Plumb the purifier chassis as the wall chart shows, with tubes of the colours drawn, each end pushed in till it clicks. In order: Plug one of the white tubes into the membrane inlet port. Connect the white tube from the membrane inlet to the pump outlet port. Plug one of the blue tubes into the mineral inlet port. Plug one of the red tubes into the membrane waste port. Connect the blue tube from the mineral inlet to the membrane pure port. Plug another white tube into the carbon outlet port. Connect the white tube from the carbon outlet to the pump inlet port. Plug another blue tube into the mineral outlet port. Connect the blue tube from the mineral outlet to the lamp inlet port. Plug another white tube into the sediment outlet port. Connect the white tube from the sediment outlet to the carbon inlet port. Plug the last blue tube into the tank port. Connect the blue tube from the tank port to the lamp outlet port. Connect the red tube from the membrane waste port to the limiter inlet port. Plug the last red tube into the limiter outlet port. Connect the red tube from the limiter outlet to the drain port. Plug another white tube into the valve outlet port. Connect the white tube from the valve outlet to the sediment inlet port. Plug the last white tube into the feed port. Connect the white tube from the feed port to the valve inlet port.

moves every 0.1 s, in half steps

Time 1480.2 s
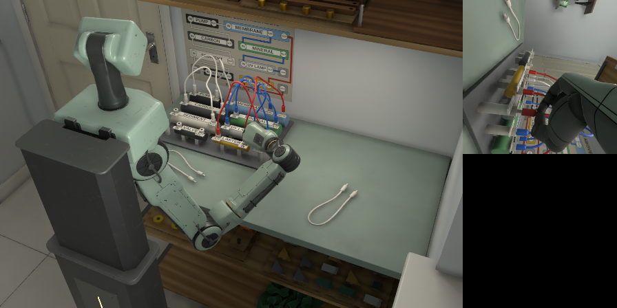C540 R514780608523542588410475535000t523547628i525564631m508554575r487552567e463795509

hold
hold
R501508498
R499514497
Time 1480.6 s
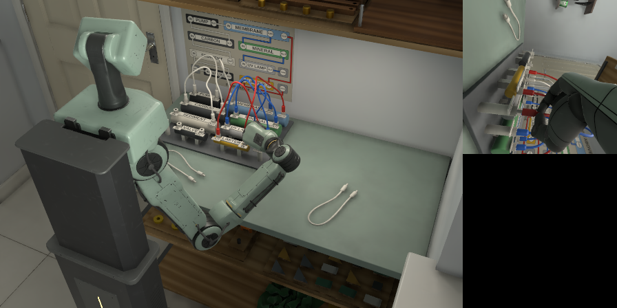C540 R514781608522542588410475535000t523547628i525564631m508554575r487552567e463795509

R499520497
R500524500
R501528503
R501528503
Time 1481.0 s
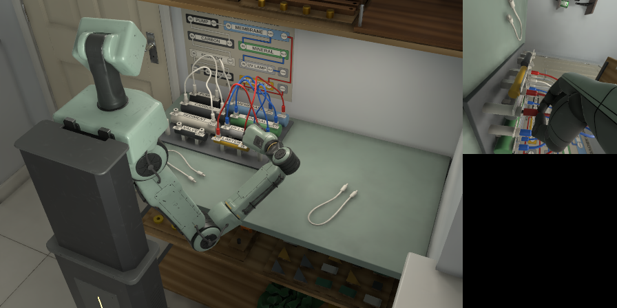C540 R514783607523542588410475535000t523547628i525564631m508554575r487552567e462795509

R499524502
R498524499
R497526497
R497526497
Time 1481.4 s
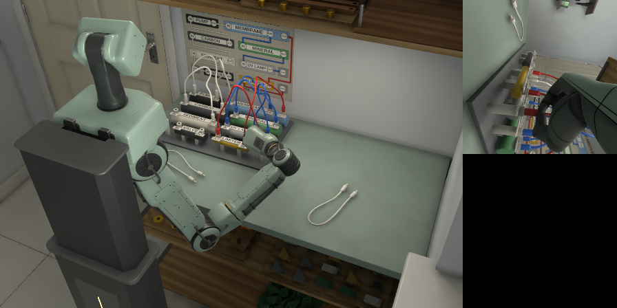C540 R514784607523542588410475535000t521548628i525564630m508554575r487552567e462796509

hold
R497522501
R497514501497500501500
R497504501
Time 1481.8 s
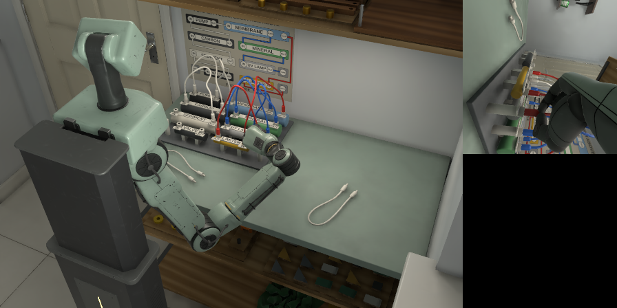C540 R514784607523542588410475535000t521548628i525564630m508554575r487552567e462796509

R499500502
R499498502
R498498499
hold
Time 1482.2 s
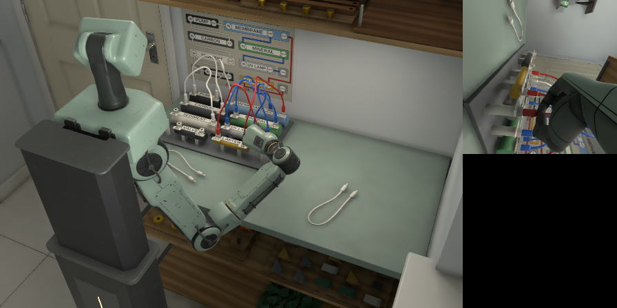C540 R514783607522543587410475535000t521548628i525563630m508554575r487552567e462796509

R500500500t504519489i504481488
Rt503515492i503485491m500501498r500501499
Rt503513493i503487492
Rt502507496i501493495m500499502r500499502
Rt502495499i500506498m500499507r500496507
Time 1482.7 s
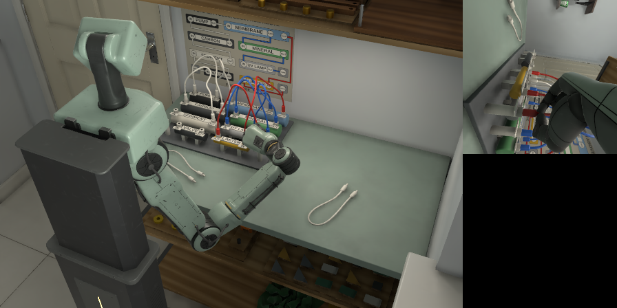C540 R514783607522543588410475535000t521547628i525564631m508554574r487552567e462796509

Rt501488501i498514500m500499509r500496511
Rt502487501i498515500m500499512r500498510
Rt501490501r500500508
Rt500496500i499503500r500501505
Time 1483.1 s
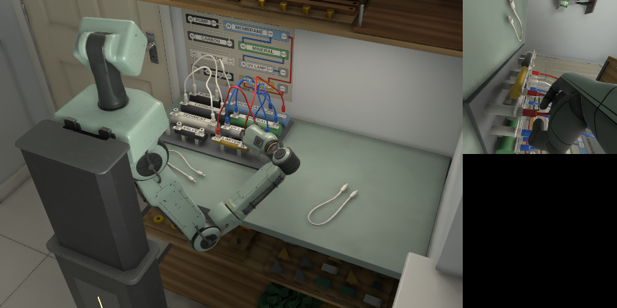C540 R514783607522543588410475535013t522534629i523580630m508552588r487548579e462795509

Rr500500502
Rt500501500i500499500r500500499
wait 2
R498496495
R498492489
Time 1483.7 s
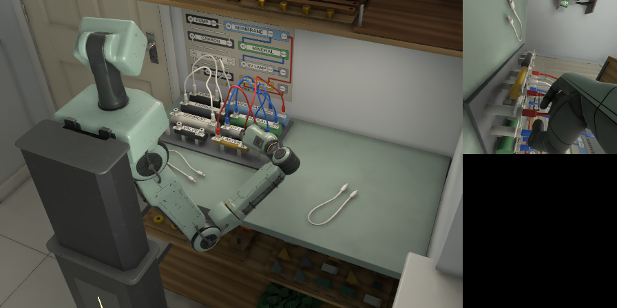C540 R514783607523543588410475535013t522534629i523579630m508552589r487548580e462796509

R498490482
R497488478
R499486472496502505500
R500484470490506509500
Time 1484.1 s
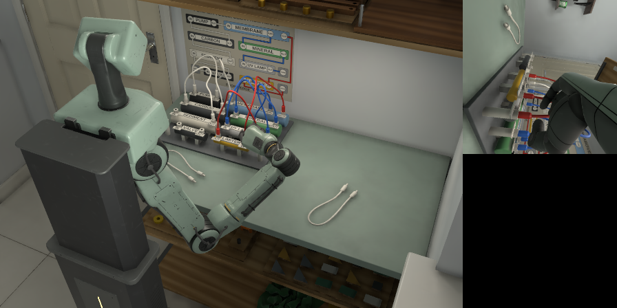C540 R513780602523544587411474536013t522534629i523579630m508552589r487548580e461796507

R504484470485510512500
R507486468482512515500
R510488470478514520500
R514490471476516521500
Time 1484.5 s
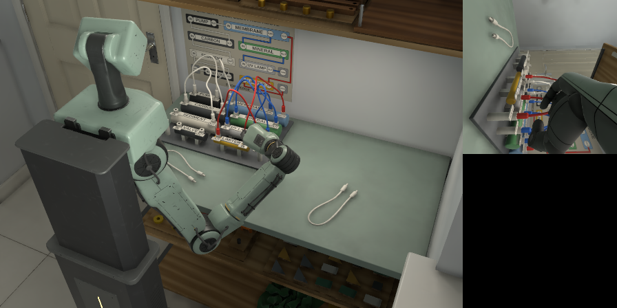C540 R515778594524558578418470548013t522534629i523579630m508552589r487548580e463796506

R516492472476518521500
R517494474478520522500
R520496477478522522500
R520498477478522522500
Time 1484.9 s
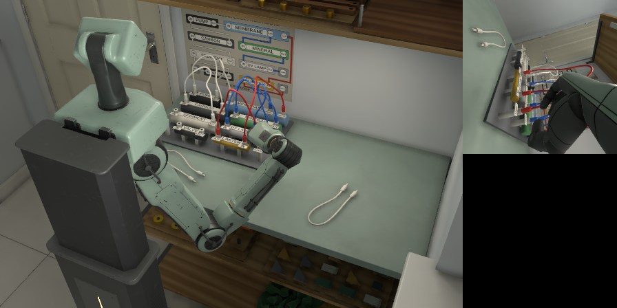C540 R518777588524574563432467565013t522534629i523579630m508552589r487548580e467794507

R522498480480524523500
R522500480480524521500
R521502482480524521500
R523502482480526521500
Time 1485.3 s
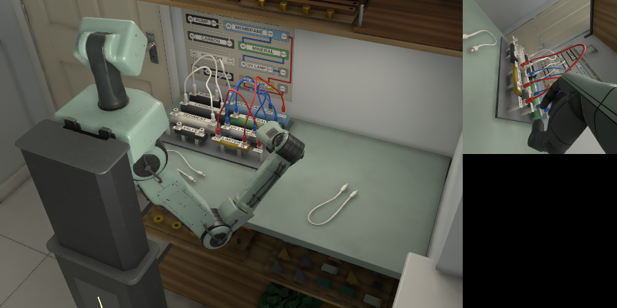C540 R523778583520587546451468581013t522534629i523579630m508552589r487548580e471792508

R525500483481526519500
R525502483483528519500
R524504485485528518500
R524504485485528518500
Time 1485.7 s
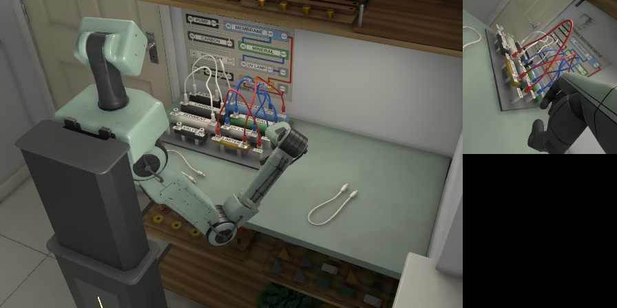C540 R528779579514594531474473593013t522534629i523579630m508552589r487548580e475790510

R524504485483530518500
R524504485486532516500
R524504485486532516500
R524504485488532517500
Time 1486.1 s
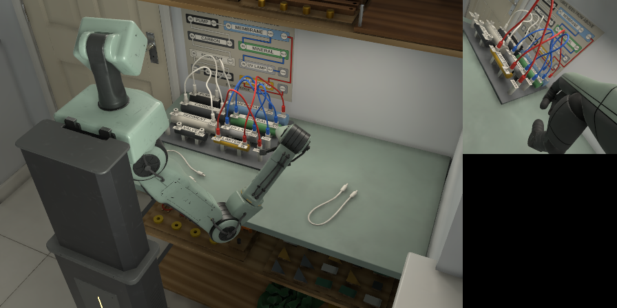C540 R533780574506598518500482598013t522534629i523579630m508552589r487548580e478788511

R525504488488532515500
R526504486489532513500
R524504485489532513500
R524506485491534514500
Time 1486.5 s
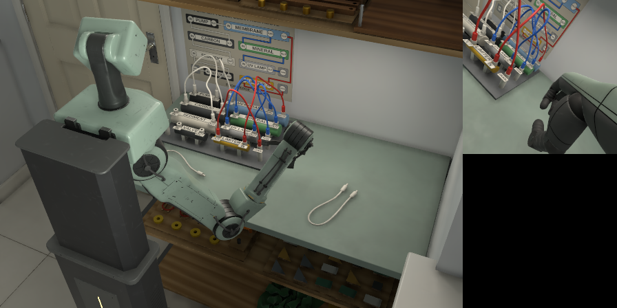C540 R539781571497600509526492596013t522534629i523579630m508552589r487548580e481787512

R525506488492534512500
R525506488492534510500
R525504488492536510500
R524506485492536510500
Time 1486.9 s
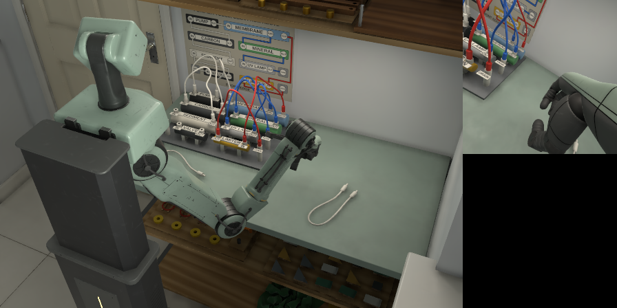C540 R544782568489599505551501586013t522534629i523579630m508552589r487548580e482786513

R524506485495536509500
R524506487495536509500
R525504488495536509500
R525506488496536507500
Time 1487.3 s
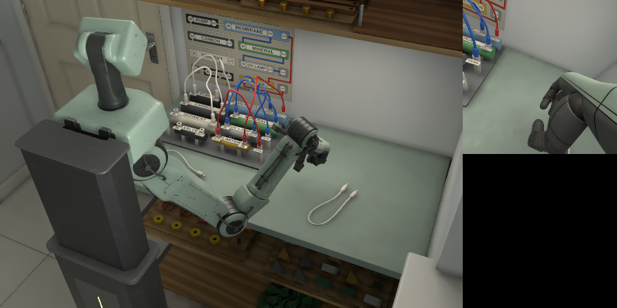C540 R549784565483598505572509568013t522534629i523579630m508552589r487548580e484785513

R524506487496536505500
R524506487497536503500
R524504487499538504500
R524506487499538504500
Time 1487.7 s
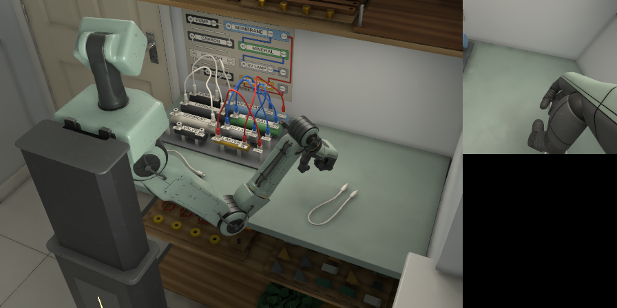C540 R555785562481598509588513545013t522534629i523579630m508552589r487548580e484785514

R524506487499538502500
R524506487500538500500
R524506487500538500500
R524506487500536500500
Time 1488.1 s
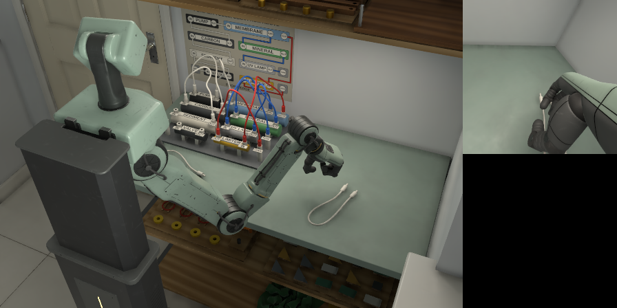C540 R560786559482597515597515518013t522534629i523579630m508552589r487548580e483785515

R524508487501536498500
R524508487501538498500
R522508486503538497500
R524508487504538495500
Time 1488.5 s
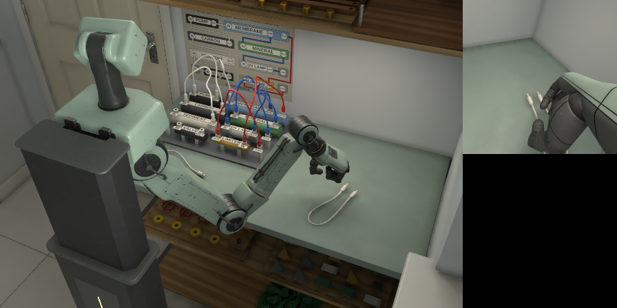C540 R566788556488597521598514489013t522534629i523579630m508552589r487548580e483785515

R522510486502536494500
R523510489502536494500
R523512489504538493500
R521512488504538493500
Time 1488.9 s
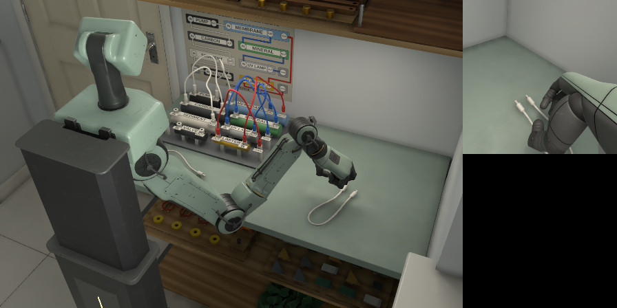C540 R571790554499597526592511462013t522534629i523579630m508552589r487548580e481785516

R521512488505536491500
R521514488503536491500
R520516490504534489500
R520518490506530489500
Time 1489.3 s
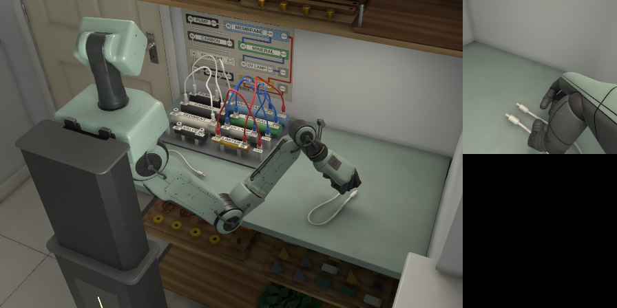C540 R576793551513595528579507439013t522534629i523579630m508552589r487548580e480786517

R518520489505524491500
R518524491502518494500
R515528494
R510528497
